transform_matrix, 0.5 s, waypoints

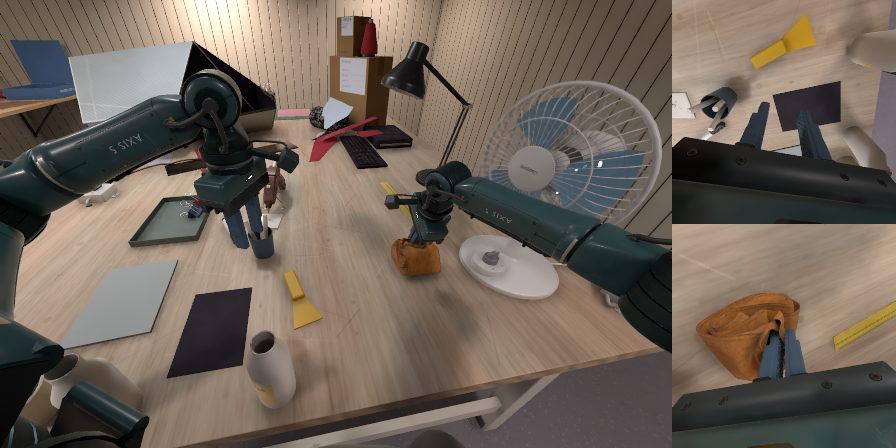R 628 11 808, 31 15 -94, 85 39 35, 5. L 377 286 940, 0 0 -100, -100 -8 0, 36. Base. Head 20 36. Camera 112 30 1204, 76 28 -59, 34 -94 0
right matrix: -0.422 0.852 0.311 0.628 0.906 0.394 0.152 0.011 0.007 0.346 -0.938 0.808; gripper: 0.005
left matrix: 0.079 -0.997 0.000 0.377 -0.997 -0.079 -0.002 0.286 0.002 0.000 -1.000 0.940; gripper: 0.036
base: 0.000 0.000 0.000
head: 0.350 0.627

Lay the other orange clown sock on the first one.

right matrix: -0.398 0.863 0.312 0.627 0.917 0.372 0.143 0.011 0.007 0.343 -0.939 0.822; gripper: 0.045
left matrix: -0.147 -0.989 -0.001 0.375 -0.989 0.147 -0.002 0.280 0.002 0.001 -1.000 0.943
